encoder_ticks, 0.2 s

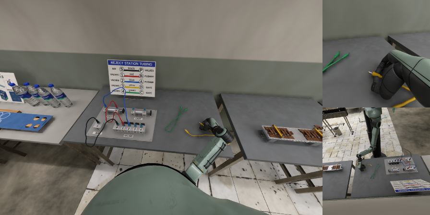R joints 64 17 94 34 -76 3, 483 -453 0, 45 33 -83, 59 -81 0, 0, tips 21 42 128, 25 68 130, 8 52 79, -13 49 72. Torso joints 608. Base. Head -15 48. Camera 106 -20 737, 65 -17 -74, -26 -97 0
2777,2243,3112,2439,1185,2086,0,21,42,128,25,68,130,8,52,79,-13,49,72,608,0,0,2048,1880,2593

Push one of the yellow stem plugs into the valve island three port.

2778,2246,3125,2439,1174,2094,0,23,52,123,26,58,125,8,53,76,-13,50,69,608,0,0,2048,1880,2593
